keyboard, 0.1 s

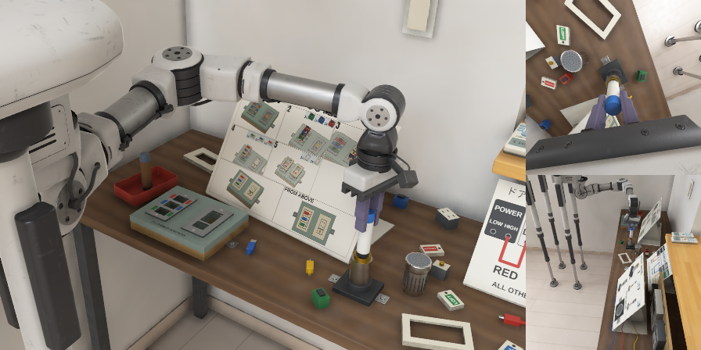R 203 599 897, -1 100 0, -75 0 -66, 24. Base. Camera 1459, 1 49 87, 100 -2 0

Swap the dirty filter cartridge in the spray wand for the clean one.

> f10 x9
